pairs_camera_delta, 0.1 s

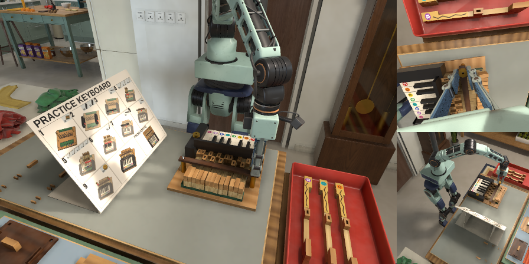R 167 99 729, -1 85 53, -18 52 -84, 23. Base. Camera 579, 0 -84 -54

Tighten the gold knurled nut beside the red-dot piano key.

position x=-1 y=-1 z=+1 rotation rx=-0.6 ry=+23.2 rz=+14.7 grip=-12
